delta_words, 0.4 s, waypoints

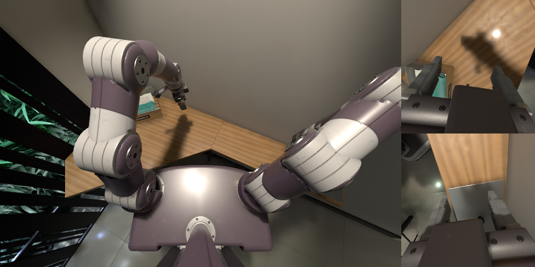R 440 671 256, 0 100 1, 42 -1 91, 67. L -96 588 494, 5 96 26, 24 24 -94, 88. Base. Head 0 63. Camera 1662, 0 89 45, 100 0 0

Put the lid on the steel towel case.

R right 151 down 24 near 59 tipnear 1 tipright 1 L right 0 B500500500
